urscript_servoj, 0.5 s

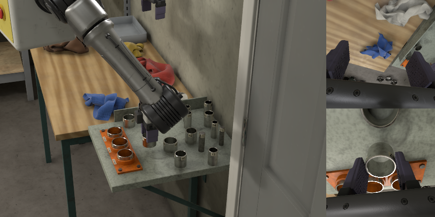R joints 30 41 -81 109 37 -76 83, 312 -169 69, 0 0 -100, -20 -98 0, 46. L joints 61 40 -63 92 68 -98 46, 563 240 329, 0 0 -100, 0 -100 0, 94. Torso joints 566. Camera -450 -1513 1057, 45 74 -50, 86 -51 1
servoj([0.5187, 0.7171, -1.4080, 1.9088, 0.6432, -1.3276, 1.4481]) # right
rq_move(130) # right
servoj([1.0719, 0.6914, -1.1070, 1.6053, 1.1944, -1.7037, 0.8002]) # left
rq_move(0) # left
set_torso([0.566])

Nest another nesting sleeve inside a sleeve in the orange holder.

servoj([0.4993, 0.6150, -1.4258, 1.9915, 0.5823, -1.4661, 1.5672]) # right
rq_move(161) # right
